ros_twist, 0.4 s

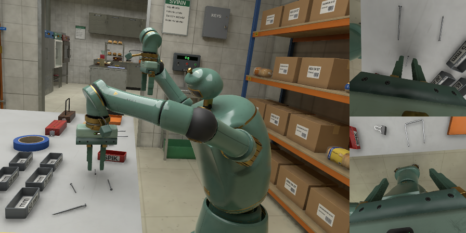R 462 -105 1064, 0 0 -100, 0 -100 0, 110. L 680 236 877, 0 -2 -100, 100 -4 0, 22. Camera 732 1002 1210, -34 -92 -21, -94 32 10

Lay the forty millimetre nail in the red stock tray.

right_twist: {linear: {x: 0.000, y: 0.000, z: 0.000}, angular: {x: 0.00, y: 0.00, z: 0.00}}
right_gripper: {position: 0.110}
left_twist: {linear: {x: 0.003, y: -0.003, z: -0.017}, angular: {x: 0.02, y: 0.01, z: 0.08}}
left_gripper: {position: 0.015}
